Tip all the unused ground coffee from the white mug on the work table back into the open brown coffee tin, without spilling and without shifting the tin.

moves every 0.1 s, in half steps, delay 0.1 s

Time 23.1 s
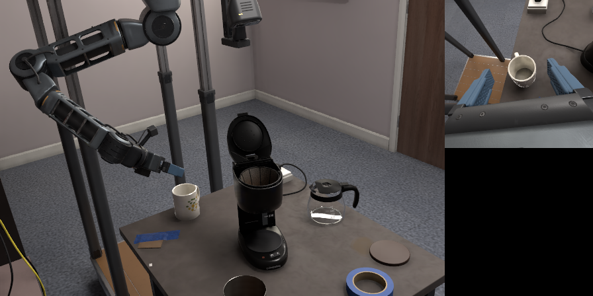C524 R445656563550563559576500435094e353571574

hold
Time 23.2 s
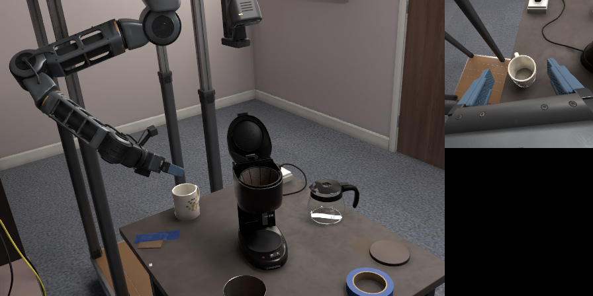C524 R445656563550563559576500435094e353571574

done
